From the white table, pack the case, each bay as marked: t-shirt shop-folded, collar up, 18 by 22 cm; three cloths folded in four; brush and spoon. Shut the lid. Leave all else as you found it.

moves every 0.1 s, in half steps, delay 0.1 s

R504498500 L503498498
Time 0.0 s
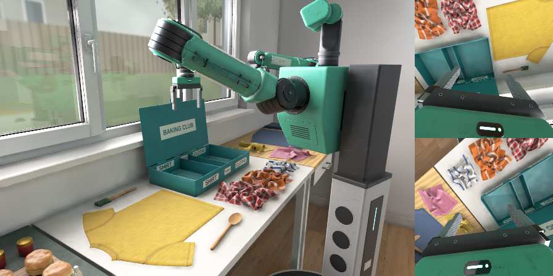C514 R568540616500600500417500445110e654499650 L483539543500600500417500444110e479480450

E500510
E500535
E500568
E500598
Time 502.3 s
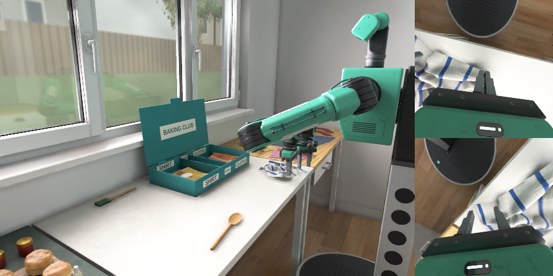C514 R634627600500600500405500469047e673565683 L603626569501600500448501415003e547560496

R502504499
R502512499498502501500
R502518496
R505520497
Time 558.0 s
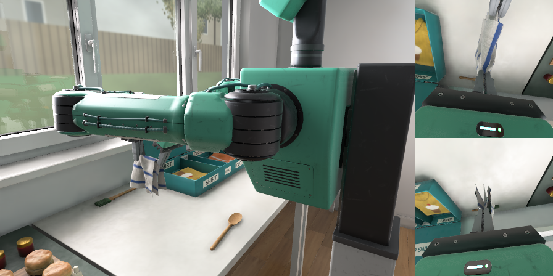C514 R462580483461587528442500419002e529522548 L437581501497600502441500419004e430522407

R498478501 L500478503
R498480501 L500480503
R500488500 L500488500
hold
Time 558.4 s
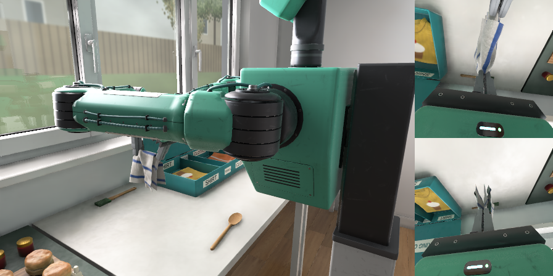C514 R461576484461587528442500419002e529520548 L437577501497600502441500419004e430520408

L502498499
L502498499
hold
hold
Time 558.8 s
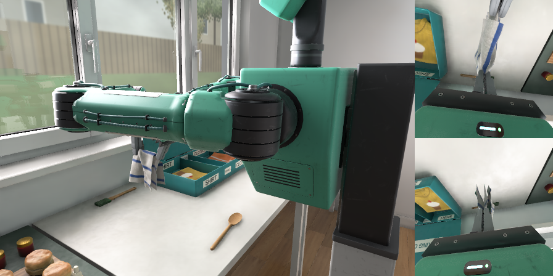C514 R461576484461587528442500419002e529520548 L436577501497600502441500419004e430520408

hold
hold
hold
hold
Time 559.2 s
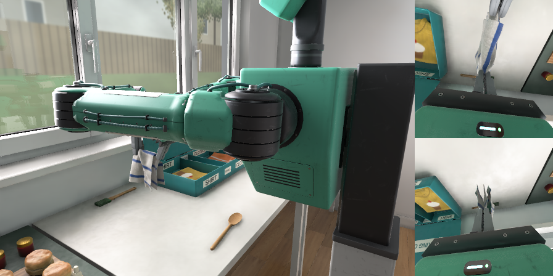C514 R461576484461587528442500419002e529520548 L436577501497600502441500419004e430520408

R499498496 L499498496
R497498490 L495498489500498500500 B500498497
R492498481500498500500 L491498480500496500500 B500496493
R488498477500496500500 L486498470 B500495490
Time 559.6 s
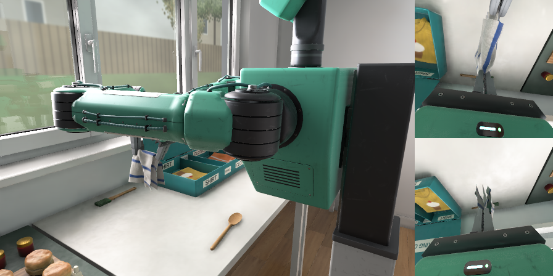C514 R461576483461587529441500419002e529520548 L436577501497600502442500419004e429521407

R485498469500494500500 L481498464500496503500 B501494487
R480498460501492502500 L474498455500494500500 B501492485
R475498456501492502500 L470498450500492500500 B501491483
R472498451500492500500e465498464 L470498445500492500500e485498448 B501490480
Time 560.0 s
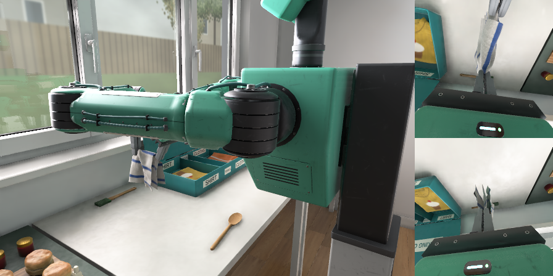C514 R460576483460587529442500419002e530521547 L436577501497600502441500419004e427521407

R473498447500492500500e463496460 L468496441500492500500e485496446 B501489479
R473498445500492500500e464500460 L466498440498490501500e485500440 B500488479
R472498445500490500500e464506460 L465500438498490501500e488502442 B500489478
R471498446498490501500e466504461 L466498437500492500500e488500441 B501489478
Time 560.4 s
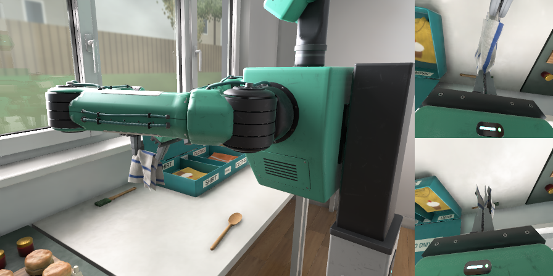C514 R461576483461587529442501419002e533520544 L436577501497600502442500419004e426520407

R471498448499492501500 L467496440500492500500 B501489479
R473498451500492500500 L466498444500492500500 B501489480
R477498456500492500500 L471498450500492500500 B501491481
R480498460501494501500 L476498456499494501500 B501492484
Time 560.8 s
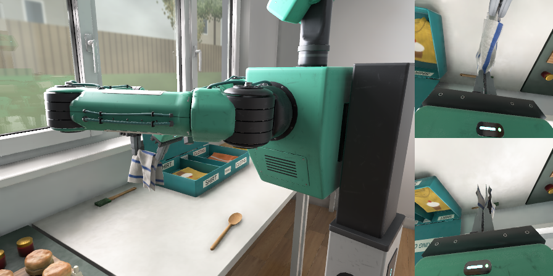C514 R461576483461588529442501419002e536521543 L436577501497600503442500419004e425521407

R483498466501494501500 L481498462499496501500 B500493487
R488498475 L487498471500496500500 B500494490
R494496483499498501500 L491498480500496500500 B500496492
R498496490 L497498489
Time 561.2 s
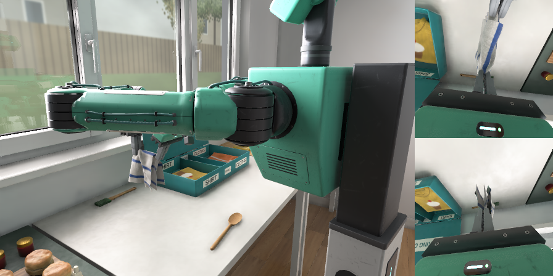C514 R461576483461587529441500419002e539521542 L436577501497600502441500419004e426521408

R500498497500498500500
hold
hold
hold
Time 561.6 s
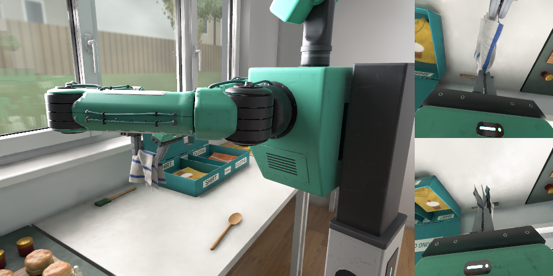C514 R460576483461587529442501419002e539522541 L436577501497600502441500419004e426521408

hold
hold
B502495500
B504487500
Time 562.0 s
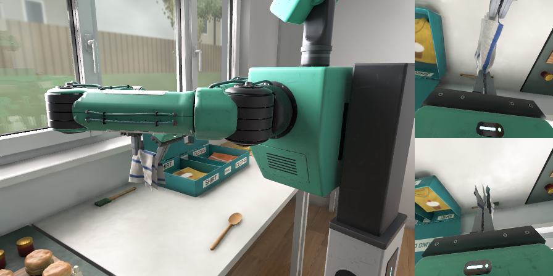C514 R461576484461587529442501419002e539521542 L436577501497600502441500419004e426521409

B506479500
B509471500
B512464500
B514457500
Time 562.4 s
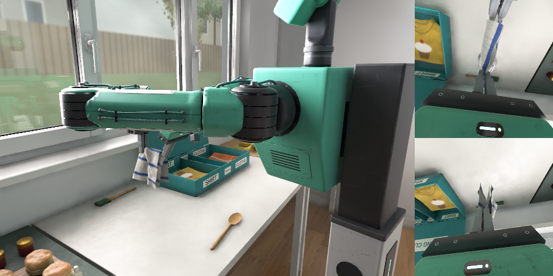C514 R467576495461587529442500419002e546521553 L443577513497600502441500419004e433521420

B515451500
B517446500
B519442500
B520438500
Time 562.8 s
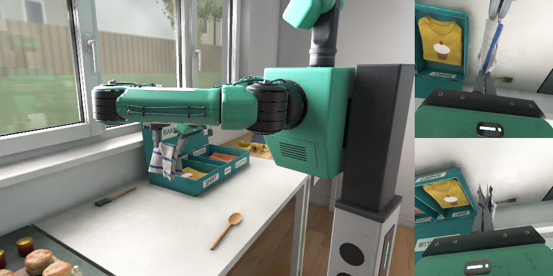C514 R480576516461587529442501419002e558521574 L455577534497600502441500419004e445521441

B520435500
B521434500
B521435500
B521434500
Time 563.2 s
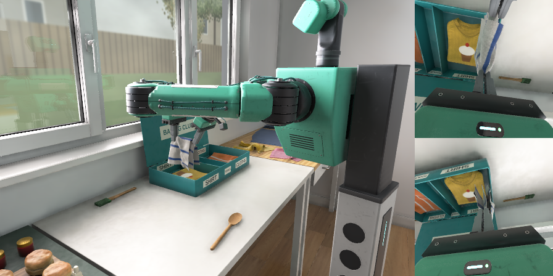C514 R495576542461587529442500419002e573521600 L471577560497600502441500419004e460521467

B520436500
B519439501
B518442500
B517447500
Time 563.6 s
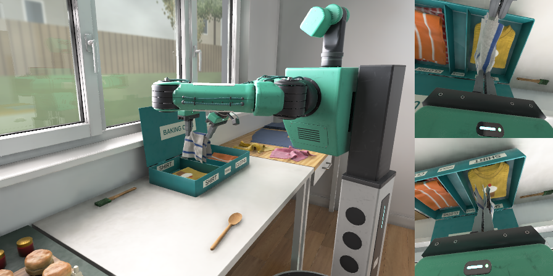C514 R509576566461587529442500419002e587521624 L485577584497600502442500419004e474521491

B515453500
B513459500
B511466500
B508474500
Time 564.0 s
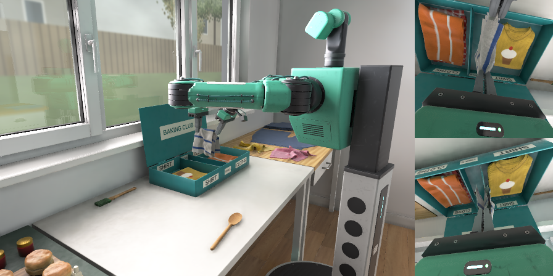C514 R519576583460587528442500419002e596521641 L494577601497600502442499419004e484521507

B506481500
B503490500
hold
hold
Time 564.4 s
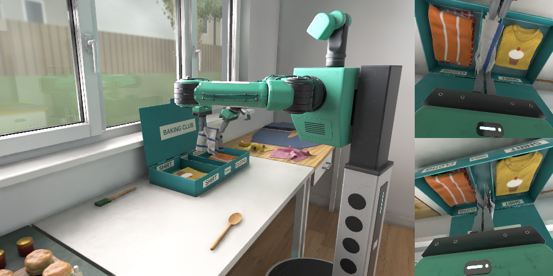C514 R522576588460587529442500419002e599521646 L497577606497600502441499419004e487521512

hold
hold
hold
hold
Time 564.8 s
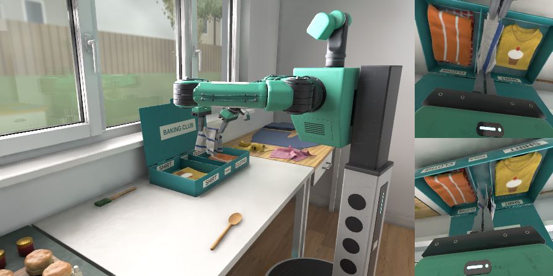C514 R521576588461587529442501419002e599521646 L497577605497600502442500419004e487521512

hold
hold
hold
hold
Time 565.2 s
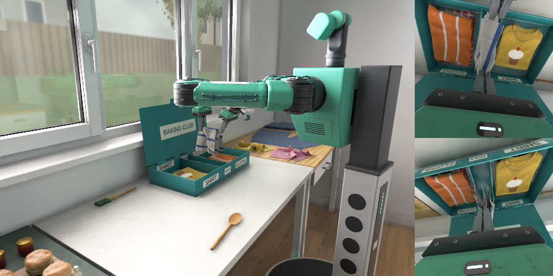C514 R521576587461587529442501419002e599521646 L497577605497600502442500419004e487521512

hold
hold
hold
hold
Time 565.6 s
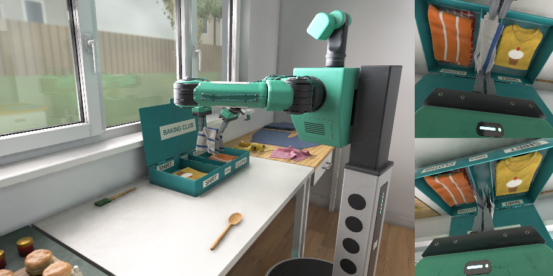C514 R521576588461587529442500419002e599521646 L497577605497600502442500419004e487521512

hold
hold
hold
hold
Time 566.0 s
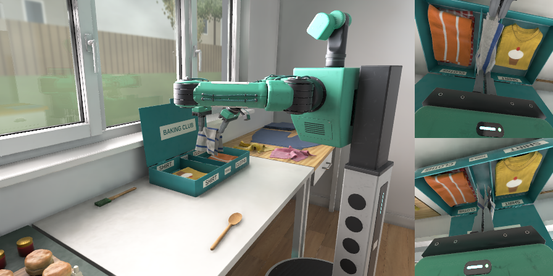C514 R521576588461587529442500419002e599521646 L497577605497600502442500419004e487521512

hold
hold
hold
hold
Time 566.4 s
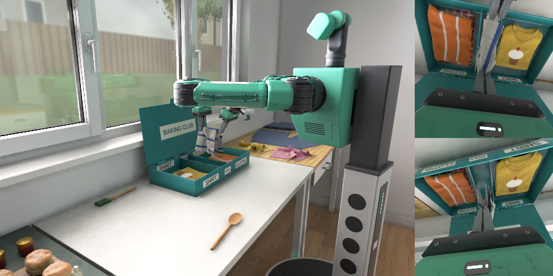C514 R521576588461587529442500419002e599521646 L497577605497600502442500419004e487521512

hold
hold
hold
hold
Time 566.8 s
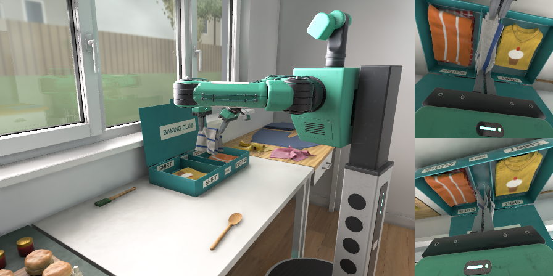C514 R521576588461587529442500419002e599521646 L497577605497600502442500419004e487521512

hold
hold
hold
hold
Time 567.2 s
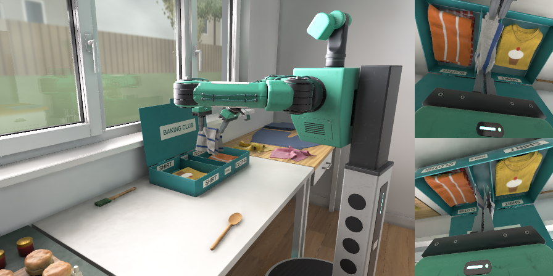C514 R521576588461587529442500419002e599521646 L497577605497600502442500419004e487521512

hold
hold
R499502501 L499500501
R493504505 L493504505
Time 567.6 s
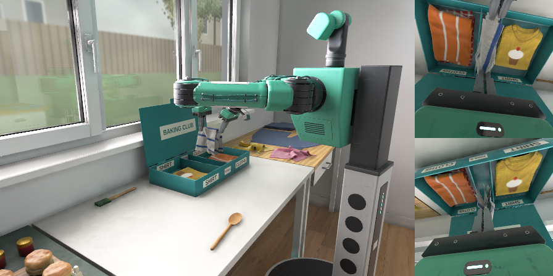C514 R521576588461587529442500419002e599522646 L497577605497600502442500419004e487521512

R492506506 L490506508
R492508506 L490506508
R492508506 L490506508
R492508506 L492508506
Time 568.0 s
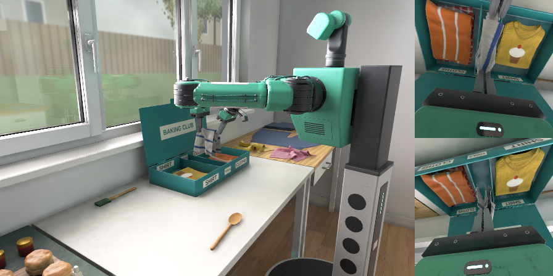C514 R518578589461587529442501419002e599523645 L494579607497600502442500419004e487522513

R490510508 L489508506
R490512508 L489510506
R489512509 L489512509
R491514510 L489514509500500500500
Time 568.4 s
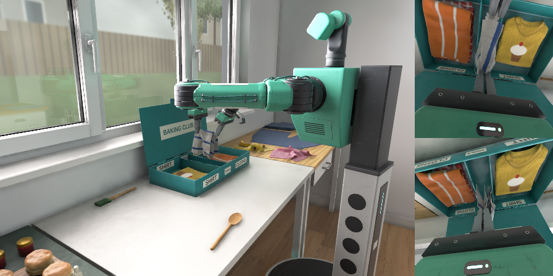C514 R515581591461587529442501419002e598525645 L491582609497600502442500419004e487523515

R491516510 L489514509
R489518509 L488516510
R488522510 L488520510
R489524512 L488526510
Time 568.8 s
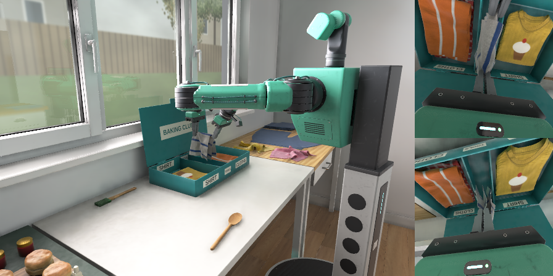C514 R512586593461587529442501419002e598528644 L488586611497600502441500419004e487525517

R489526512 L489528512
R492528512e497516494 L492528512
R496528513499500501500e503512503 L498526511
R502526513497500503500 L503526514499500501500e505510524
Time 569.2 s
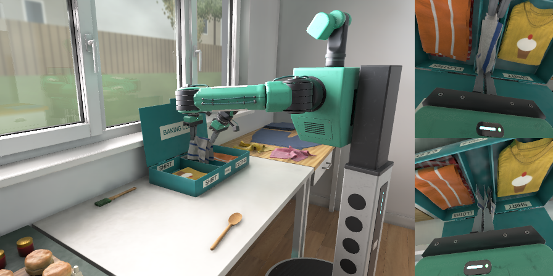C514 R510592596460587528442500419002e598531644 L485593613497600502442500419004e488529520

R511526521496500502500 L512524522497500503500
R517524529496500502500 L518522530496500504500
R521524530496500504500 L523522532
R524522530496500504500 L523518529497500503500
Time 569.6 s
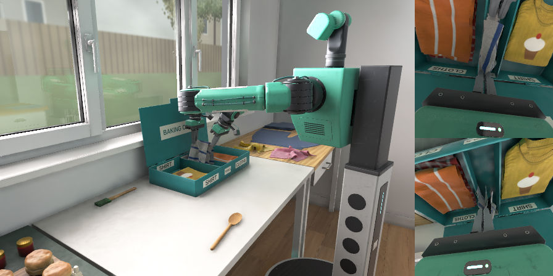C514 R512598601459587526442496419002e603534649 L488598619495600499441497419004e490531527

R524518527496500502500 L522516526497500503500
R524516527496500502500 L524516527496500504500
R525514529497500503500 L524516527
R526514531497500503500e530506527 L525514529497500503500
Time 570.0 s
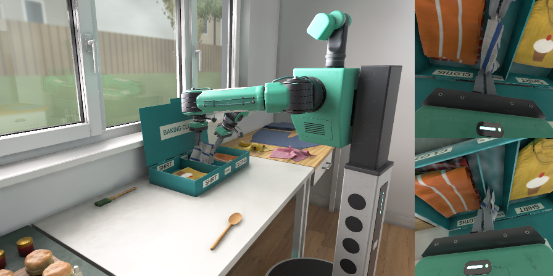C514 R516602607457587524442494419002e608537654 L492602625493600497442493419004e492532533

R524512530496500502500 L524512530497500503500
R523512529497500503500 L524510530497500503500
R522512526497500503500 L522510526497500503500
R522510526 L521508525497500503500
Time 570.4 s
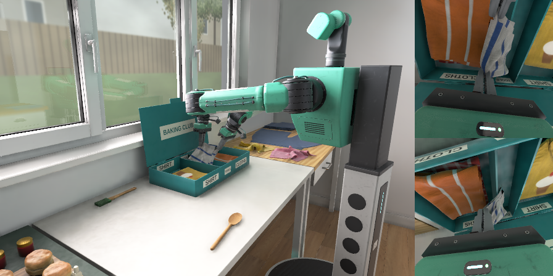C514 R521606614455587522442490419002e616539661 L497605632491599494442490419004e496534543

R521508525497500500500 L521508525e519504536
R521508525 L521508525499500501500e520502540
R519506523497500503500 L519506523499500501500
R519506520 L518506519499500501500
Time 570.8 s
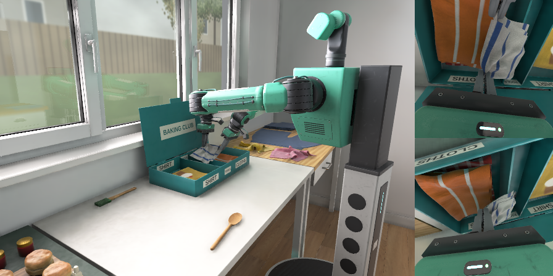C514 R525607619455587520442489419002e620540664 L501607637490599493442489419004e499535548

R518506519 L516506518499500501500
R515506516e515498511 L515504516
R515504516e515496511 L513504515499500501500
R513502515499500501500e516502509 L513504515
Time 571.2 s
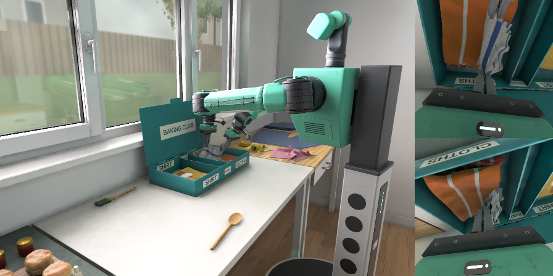C514 R529609624454587520442488419002e626540668 L504609641490599492442487420004e503536555

R512504514e515504508 L512504514
R512504514 L513504512
R510502512 L512502511
R510502509 L509502511
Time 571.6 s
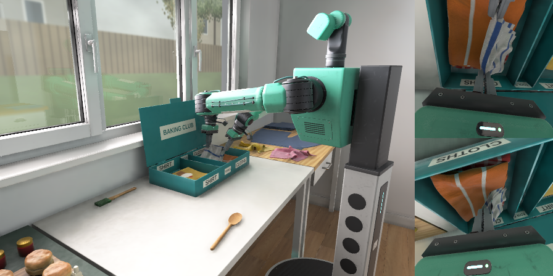C514 R531610627454587519442487419002e629541670 L507611644490599491442487420004e505537558

R510504509499500501500 L509502508499500501500
R509502508 L509502508
R506500505 L506500505
hold
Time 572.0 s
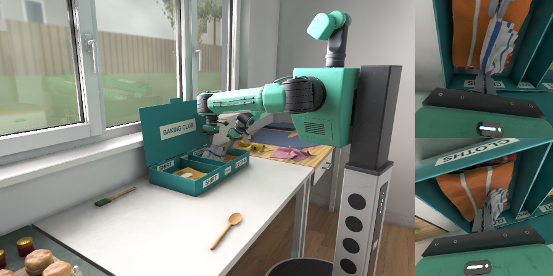C514 R532611629453586519442486420002e632541671 L508611647489599491442486420004e507538560

hold
hold
R504500501 L504500501
R507504504 L509504505
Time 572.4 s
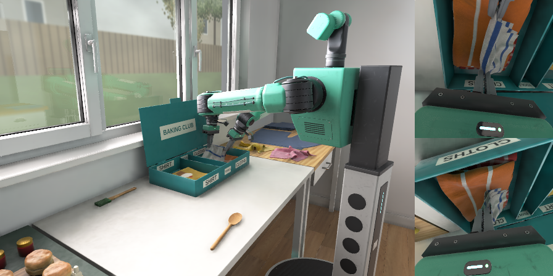C514 R532611629453586519442486420002e632541671 L508611647489599491442486420004e507538560

R509506508 L509506508
R510506509 L510508509
R510508509 L510510509
R512512511 L510512512
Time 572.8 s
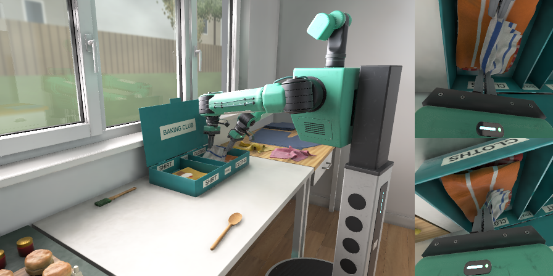C514 R534613631453586519442486420002e634542672 L510614649489599491442486420004e509539563

R513514512499500499500 L512514514
R515516513 L513516515
R513518515 L513518515
R513518515e510504504 L513522515
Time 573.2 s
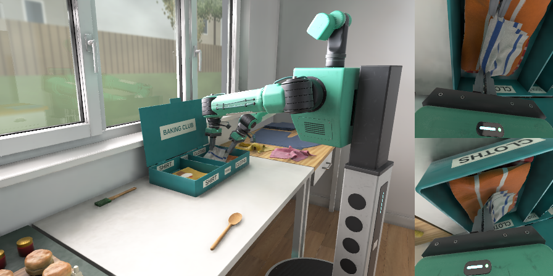C514 R537617635454587518442486420002e638544674 L512618653489599491442486420004e513542567

R512518514 L512522514
R510518512 L512522514
R512520511 L509518511
R509518508 L509518508
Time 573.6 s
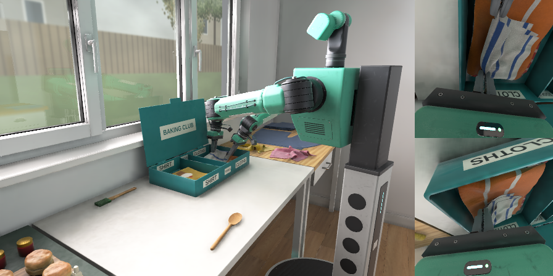C514 R539622638454587518442486420002e640546674 L515623656489599491442486420004e518545570

R506514505 L507516504
R504510504 L506514503e516504512
R504510504 L503510503
R504508501 L503506503
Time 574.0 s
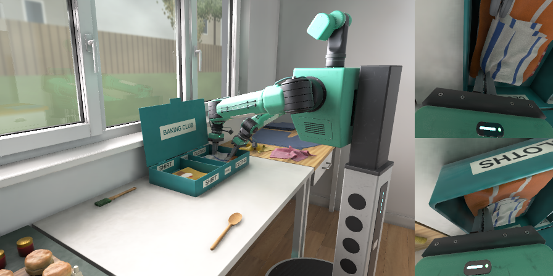C514 R540625639454587518442486420002e641547674 L516626657489599491442486420004e520546572

R503504500 L503504500
hold
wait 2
R500496497500500500510 L498498496500500500510
R501496496500500500515 L498496496500500500515
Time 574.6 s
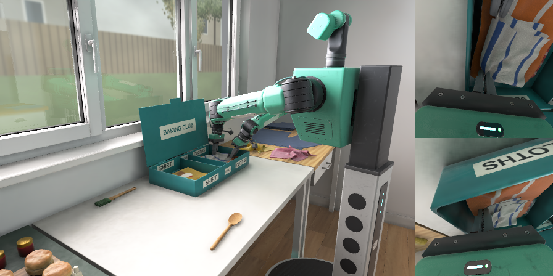C514 R540626640454587518442486420002e642548674 L516627658489599491442486420004e521547573

R500496494 L497496494
R500496494 L498494493
L500492494
R503494494 L501490496
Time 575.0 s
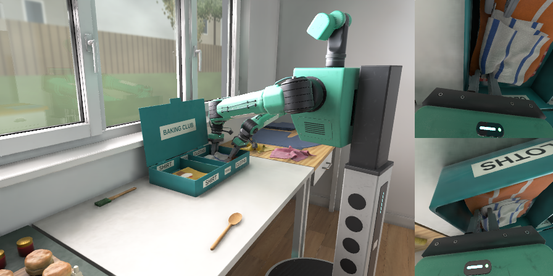C514 R540625639454587518442486420017e641548674 L515626657489599491442486420019e520546572

R505486494 L503484497
R508478494 L503478497
R512470492e503482506 L504470496
R516464488e505478507 L505462494
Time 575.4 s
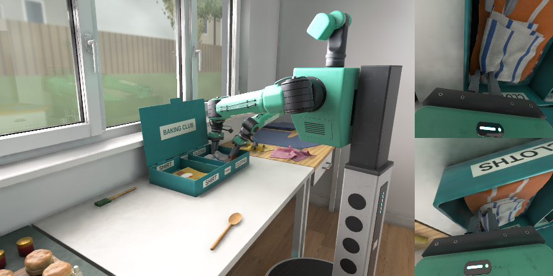C514 R541622638454587518442486420017e642545675 L516623657489599491442486420019e518544571

R519456485e505476507 L504454496
R520450483e506472508 L504448496
R522442482 L505444494
R523442481 L505442494
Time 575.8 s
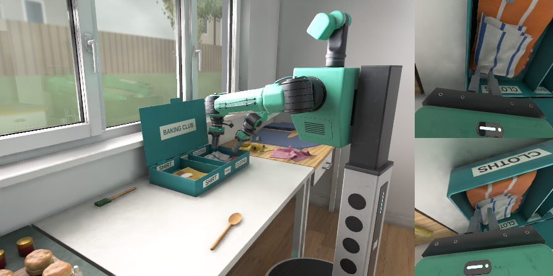C514 R545612635454587518442486420017e644539677 L517613656489599491442486420019e515538570

R522446482 L505446494
R519456485 L504454496
R511472491 L503472497
L501490496
